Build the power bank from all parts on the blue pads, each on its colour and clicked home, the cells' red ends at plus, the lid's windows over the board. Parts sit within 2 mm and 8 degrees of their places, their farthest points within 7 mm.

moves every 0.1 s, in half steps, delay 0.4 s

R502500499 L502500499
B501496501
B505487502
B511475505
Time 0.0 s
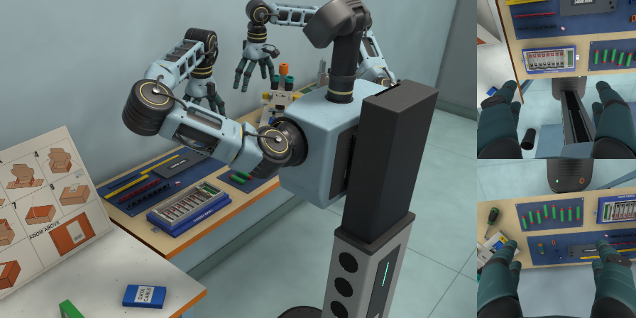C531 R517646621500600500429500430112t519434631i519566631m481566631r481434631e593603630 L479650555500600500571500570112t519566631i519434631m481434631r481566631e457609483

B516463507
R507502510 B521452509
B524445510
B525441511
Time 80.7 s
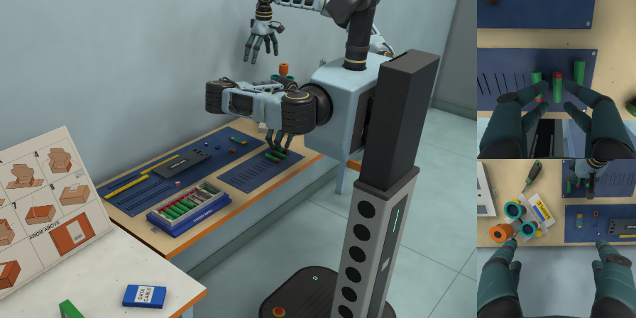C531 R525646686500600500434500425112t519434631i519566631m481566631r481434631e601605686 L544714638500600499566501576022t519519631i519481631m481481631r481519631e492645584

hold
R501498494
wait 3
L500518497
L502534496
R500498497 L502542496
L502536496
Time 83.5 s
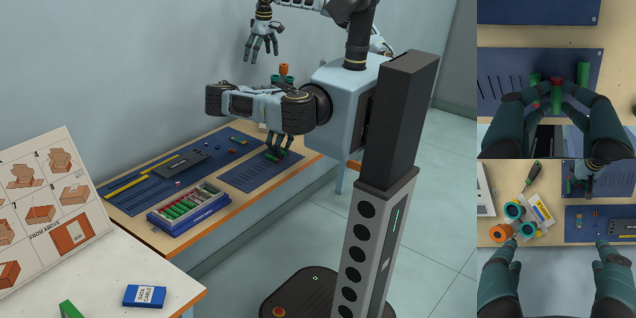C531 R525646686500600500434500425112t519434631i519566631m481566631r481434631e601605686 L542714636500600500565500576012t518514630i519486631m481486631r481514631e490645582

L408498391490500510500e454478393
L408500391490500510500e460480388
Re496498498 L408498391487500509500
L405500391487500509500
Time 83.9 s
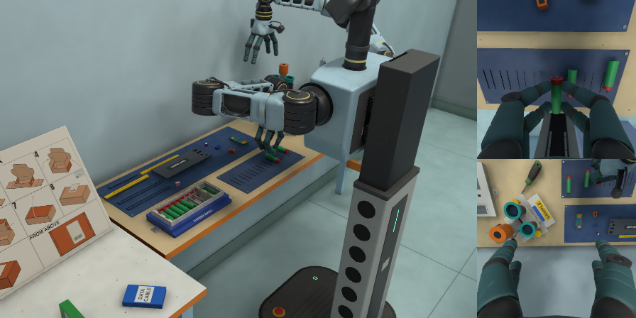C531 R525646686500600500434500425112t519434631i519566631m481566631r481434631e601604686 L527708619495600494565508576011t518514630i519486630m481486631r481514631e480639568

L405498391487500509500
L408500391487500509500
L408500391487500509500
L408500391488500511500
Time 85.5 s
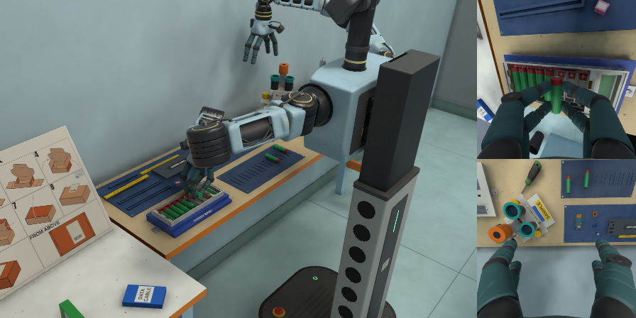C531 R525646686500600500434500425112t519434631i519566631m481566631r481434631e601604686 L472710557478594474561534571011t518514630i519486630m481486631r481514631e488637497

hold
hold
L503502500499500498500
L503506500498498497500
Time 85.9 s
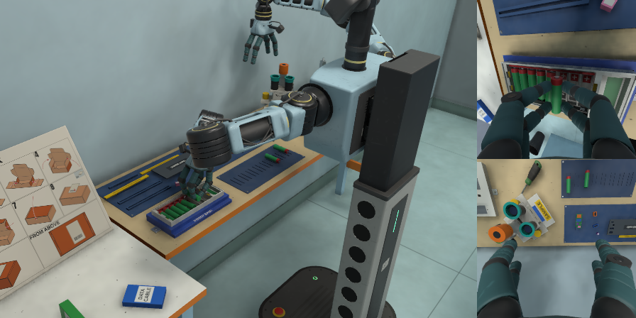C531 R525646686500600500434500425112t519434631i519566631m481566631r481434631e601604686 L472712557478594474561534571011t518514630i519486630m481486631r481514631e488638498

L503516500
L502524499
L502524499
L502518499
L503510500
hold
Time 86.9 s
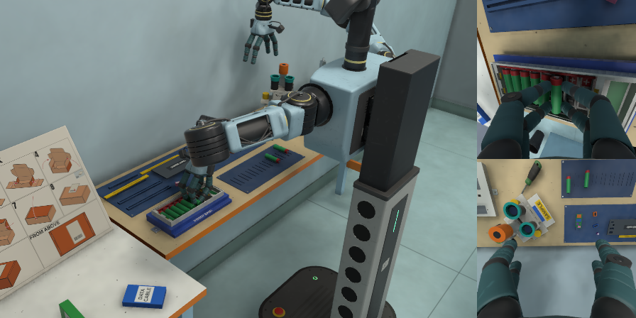C531 R525646686500600500434500425112t519434631i519566631m481566631r481434631e601604686 L472716557479594473561534571011t518513630i519486630m481486631r481514631e486638500

L500502497t500497499i500505498m500506498r500494498
Lt500499500i500499500m500499500r500499500
Lt500502500i500498500m500498500r500502500
Lt500503500i500496500m500496500r500503500
L500496497i500497500m500497500
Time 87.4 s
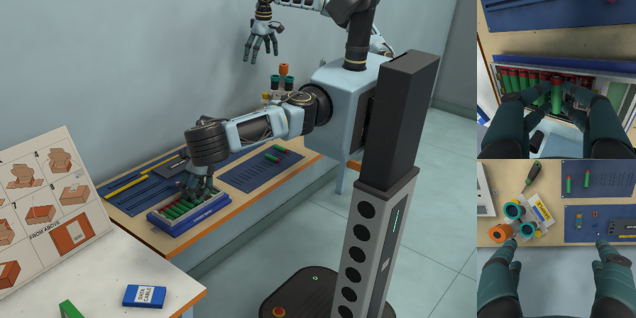C531 R525646686500600500434500425112t519434631i519566631m481566631r481434631e601604686 L472716557479594473561534571011t518514630i519486630m481486631r481514631e486638500

L500486497
L503458500i500496501m500497501
L509434509
L534436537503500498500t500501500i500499501m500498501r500502500
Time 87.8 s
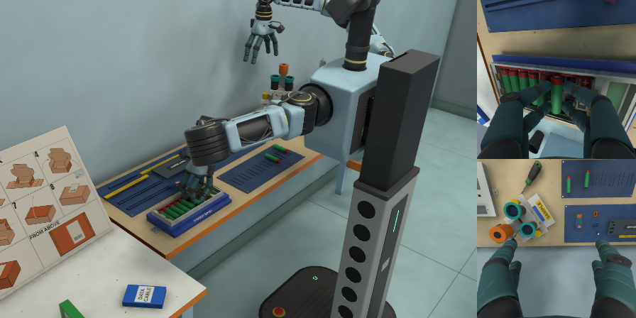C531 R525646686500600500434500425112t519434631i519566631m481566631r481434631e601604686 L472717557479594473561534571016t518517630i519485630m481485630r481517631e486638500

Re497500500 L561456569507500495500i500499501e465480554
L582478591509500491500t500502500
L591490600510500490500m500499500
L593496601510500490500
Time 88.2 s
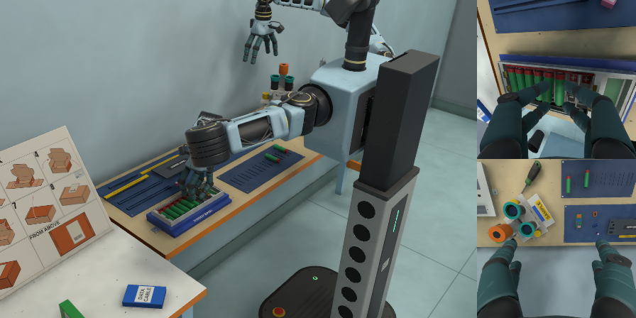C531 R525646686500600500434500425112t519434631i519566631m481566631r481434631e601604686 L474708559479594474561533572019t518517630i519482630m481482631r481517631e487637499

L594500602512502489500t500500501
L594500602513502491500e469496622
L594500602513500491500e477498624
L594500602513500491500e487496627
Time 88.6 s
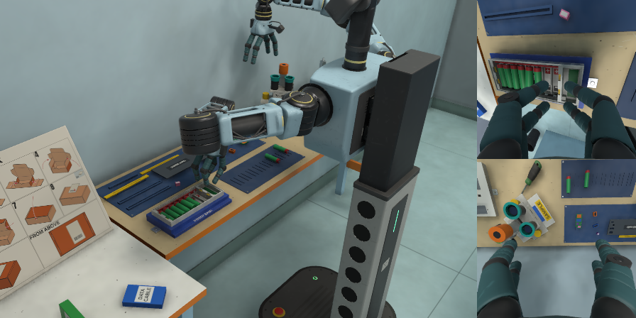C531 R525646686500600500434500425112t519434631i519566631m481566631r481434631e601604686 L488706575484596479563527573022t518519630i519481631m481481631r481519631e479634514

L594498602512500489500e496504623
L594498602512500489500e505508621
L594500602512500489500
L594500602513500491500
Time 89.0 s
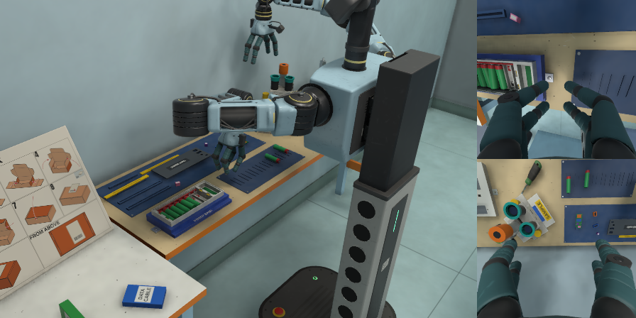C531 R525646686500600500434500425112t519434631i519566631m481566631r481434631e601604686 L501706590487598484564520574022t518519631i519481631m481481631r481519631e474634535

L594500602515500490500
L594504602515500490500
L589512598513500491500
L576530583511502492500
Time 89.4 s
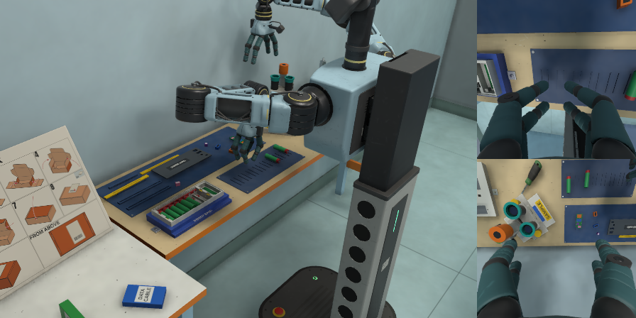C531 R525646686500600500434500425112t519434631i519566631m481566631r481434631e601604686 L518706609493599491565512575022t518519631i519481631m481481631r481519631e476635555

L557546563510500493500
L535544536
L516530516
L505514504
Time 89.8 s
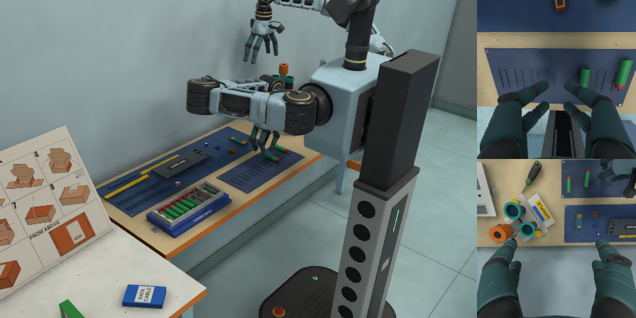C531 R525646686500600500434500425112t519434631i519566631m481566631r481434631e601604686 L533708626498600497566504575022t518519631i519481631m481481631r481519631e483639573

L502506499
hold
hold
hold
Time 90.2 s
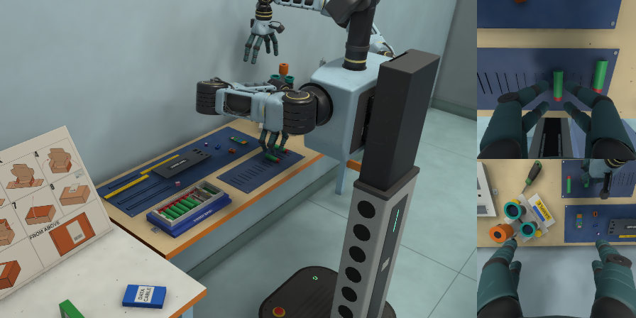C531 R525646686500600500434500425112t519434631i519566631m481566631r481434631e601604686 L537713631500600499566501576022t518519631i519481631m481481631r481519631e486643577

L502518499
L503534500
L504542499
L502536499
L500522497
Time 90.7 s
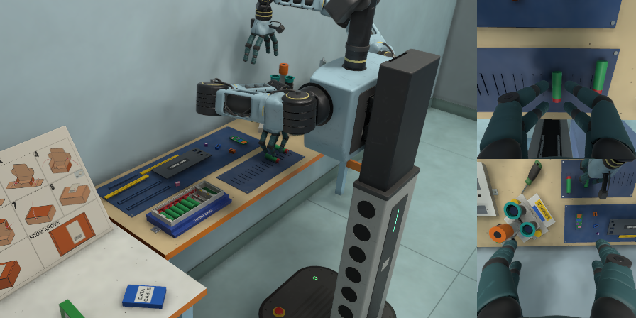C531 R525646686500600500434500425112t519434631i519566631m481566631r481434631e601604686 L538714631500600500566500576022t518519631i519481631m481481631r481519631e486643577

L500510497
hold
hold
L502500499t500494500i500505500m500505500r500495500
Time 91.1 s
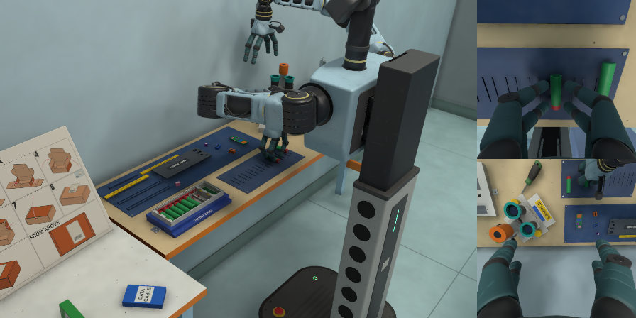C531 R525646686500600500434500425112t519434631i519566631m481566631r481434631e601604686 L538721631500600500565500576022t518519631i519481631m481481631r481519631e487647577

hold
L500502497t500494500i500505500m500505500r500495500
L500500497t500498499i500502499m500502499r500498499
L500490497t500495497i500507497m500507497r500494497
L497474495500496500500t500492496i500512495m500511495r500489495
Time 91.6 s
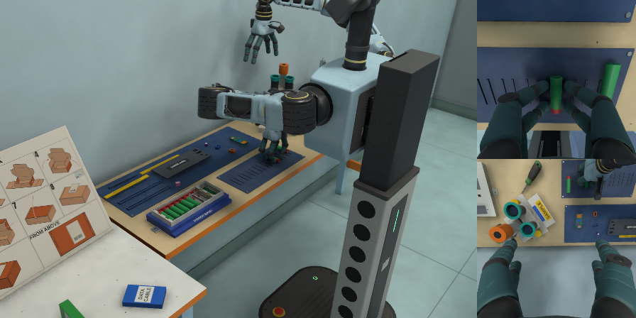C531 R525646686500600500434500425112t519434631i519566631m481566631r481434631e601604686 L538721631500600500566500576017t518516632i519483631m481483631r481517631e487647577

L486444483503480498500t500491496i500514494m500513495r500488495
L471422466505458497500t500492497i500513495
L452428443507428493500e452468414
L437450425506406488500m500511496e446476382
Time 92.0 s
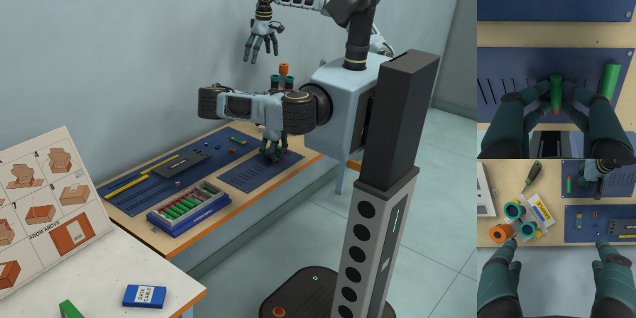C531 R525646686500600500434500425112t519434631i519566631m481566631r481434631e601604686 L538720631500600500565500576013t518514631i519485631m481485631r481514630e486646577

L426476413506390484500
L422490411504384482500
L422498408502382479500
L422500408499380478500
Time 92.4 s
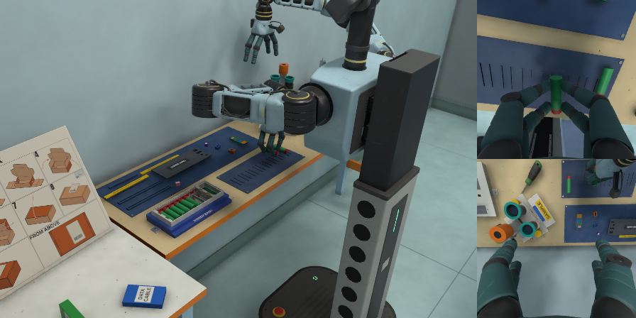C531 R525646686500600500434500425112t519434631i519566631m481566631r481434631e601604686 L533710625502600504543496590012t518513631i519485631m481486630r481514630e479641565

L422500408497382475500
L422500408496382473500
L422500408495384472500
L421500409494384470500
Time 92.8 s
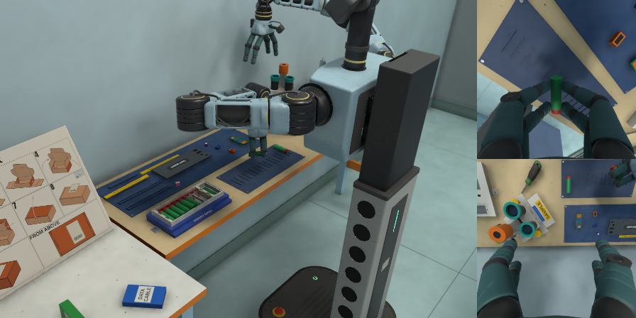C531 R525646686500600500434500425112t519434631i519566631m481566631r481434631e601604686 L520708611509599511477491597012t518513630i519485631m481486631r481514630e474642537

L421502409491386467500
L422500411490386465500
L424500410487388465500
L425500411485388462500
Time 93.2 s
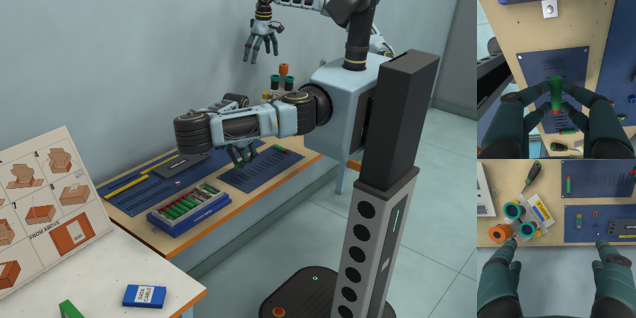C531 R525646686500600500434500425112t519434631i519566631m481566631r481434631e601604686 L506708596515597517420502560012t518513630i519485631m481486631r481514630e481641510

L425502411484390460500
L424502414484394460500
L434504424485408464500e537494466
L447508439486426470500e524500478
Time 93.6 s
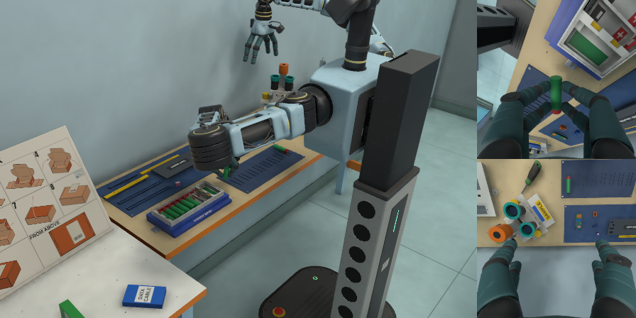C531 R525646686500600500434500425112t519434631i519566631m481566631r481434631e601604686 L493708581521595524403522498012t518513630i519485631m481486631r481514630e493637492

L469512463491454480500
L487514482
L498512494
L502510499
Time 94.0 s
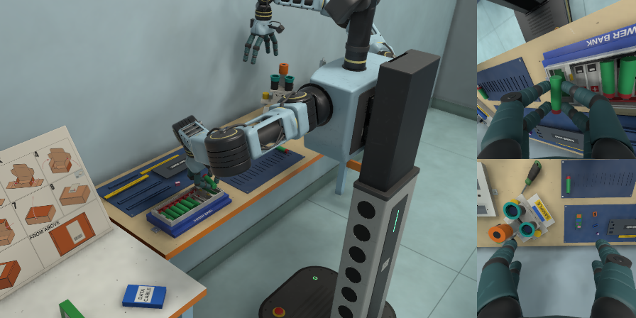C531 R525646686500600500434500425112t519434631i519566631m481566631r481434631e601605685 L481708567527591531429540443012t518513631i519485631m481486631r481514630e501636485

hold
L503502500
hold
hold
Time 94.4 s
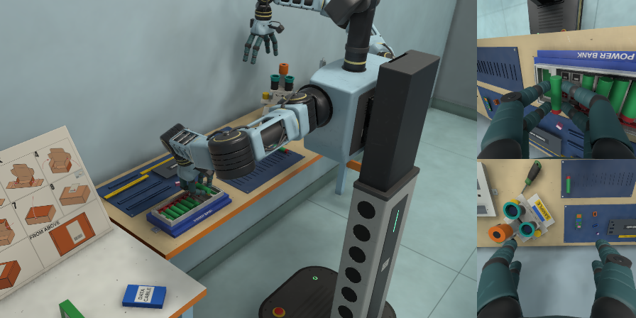C531 R525646686500600500434500425112t519434631i519566631m481566631r481434631e601605685 L478711563528590532441543432012t518513631i519485631m481486631r481514630e501636484

hold
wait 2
L504498502
hold
hold
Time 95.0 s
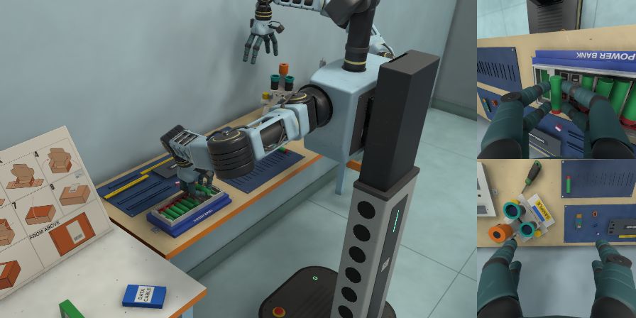C531 R525646686500600500434500425112t519434631i519566631m481566631r481434631e601605685 L478711564528591532440542432012t518513631i519485631m481486631r481514630e501636485

hold
L503502500501500502500
L501506502
L501514502
L503518500
L503518500
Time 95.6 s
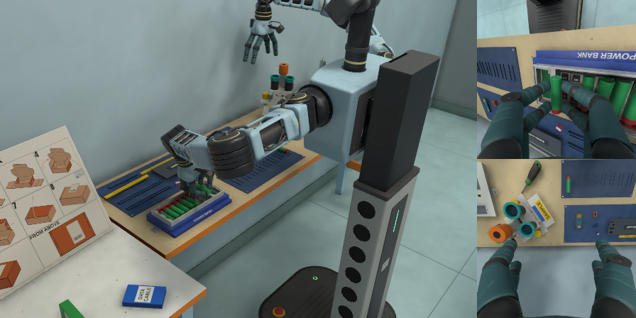C531 R525646686500600500434500425112t519434631i519566631m481566631r481434631e601605685 L478712564528591532440542432012t518513631i519485631m481486631r481514630e501636485

L503514500
L503508500
hold
hold
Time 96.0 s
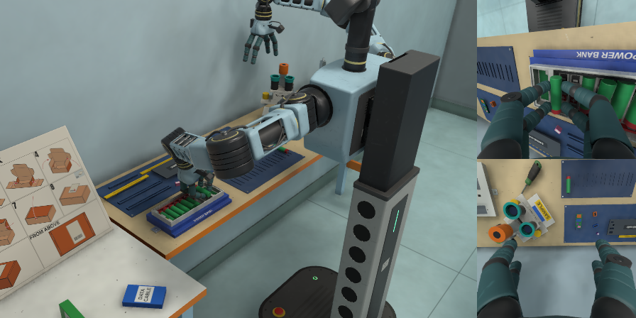C531 R525646686500600500434500425112t519434631i519566631m481566631r481434631e601605685 L478714564528591532440542432012t518513631i519485631m481486631r481514630e500636485

hold
R521500519 L503500500t500496499i500507498m500506498r500495498
R540500543 L503502500t500499500i500499500m500499500r500499500
R565500571 Lt500502500i500498500m500498500r500502500
R580498588 L503500500t500504500i500497500m500497500r500503500
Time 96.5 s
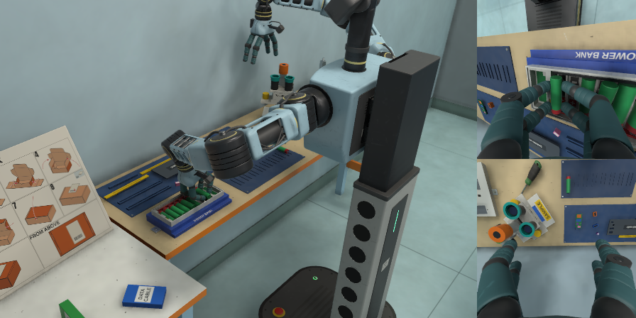C531 R525646686500600500434500425112t519434631i519566631m481566631r481434631e601605685 L478715564528591532440542432012t518513631i519485631m481486631r481514630e500636486

R576500583 L503494500
R562500566 L503484500t500503500r500503500
R538500539 L504458502501502502500
L509436509503510505500t500501500
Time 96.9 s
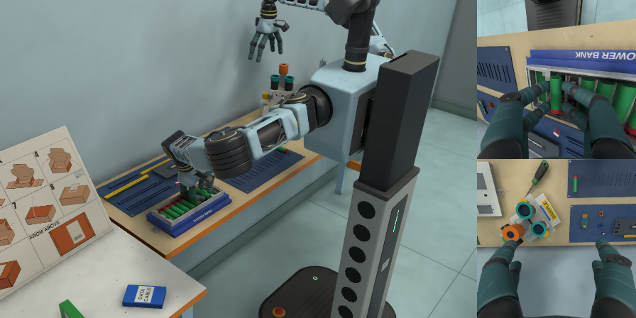C531 R535646697500600500434500425112t519434631i519566631m481566631r481434631e608607689 L478716564528591532440542432016t518515630i519483631m481483631r481516630e499636486

R508498504 L532438538507538517500m500499500
L559456569511568529500t500501500i500499500
L580478595514592537500m500499500r500501500
L587490605515602538500r500501501
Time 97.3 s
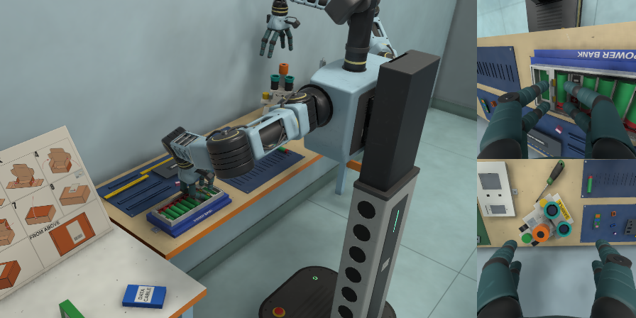C531 R541646704500600500434500425112t519434631i519566631m481566631r481434631e615609690 L479709565527591532437542434020t518518631i519482631m481482631r481518630e501636484

L588496607515606538500e419518587
L590498606514606537500e417514608
L590498606511606536500e417508628
L590498606510608535500e424510645
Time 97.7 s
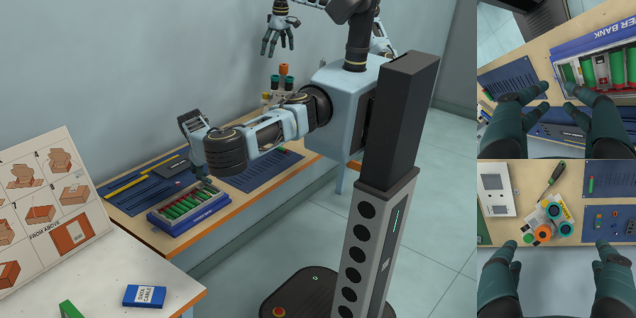C531 R541646704500600500434500425112t519434631i519566631m481566631r481434631e615609690 L489705578523594527409531471021t518519631i519481631m481481631r481519630e494637490

L588498607509608533500
L588498607506610530500
L588498607505610528500
L590498606503610525500
